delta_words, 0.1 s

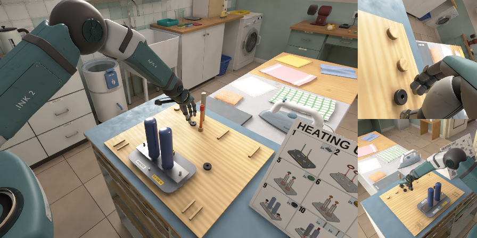R 46 526 717, 26 96 -9, 31 0 95, 37, tips 15 21 124, 24 73 125, 7 73 125. Base. Camera 592, -1 60 80, 100 2 0

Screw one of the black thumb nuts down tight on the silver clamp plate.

R right 5 down 11 away 6 tipaway 0 close 1t500500500i500500500m500500500
